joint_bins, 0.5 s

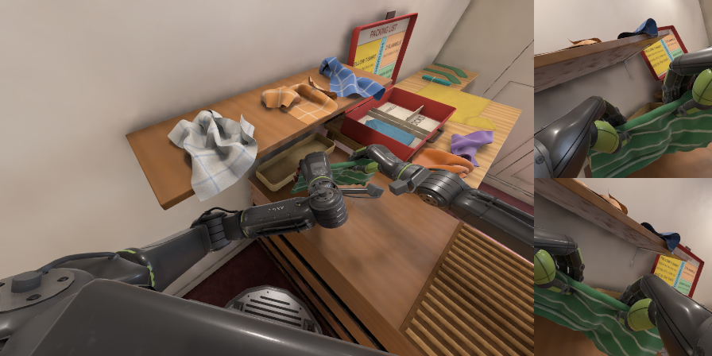R joints 61 64 -74 109 48 -13 43, 547 -170 852, 36 49 -80, 77 32 55, 0, tips 16 38 124, 21 56 125, 3 50 126, -12 49 121, -27 53 110. L joints 41 -1 -65 105 -32 -98 79, 506 -67 851, 59 -9 -80, -78 -32 -54, 0, tips 17 -39 124, 20 -55 124, 5 -50 125, -13 -49 122, -29 -54 110. Torso joints 299. Base. Head 12 50. Camera 97 14 1264, 63 13 -77, 21 -98 0

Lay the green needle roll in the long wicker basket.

130 126 126 124 130 133 123 0 129 132 126 128 127 127 128 127 127 128 128 128 128 128 128 132 129 123 125 126 125 134 0 128 128 128 128 128 128 128 128 128 128 128 128 128 128 128 128 128 128 128 128 128
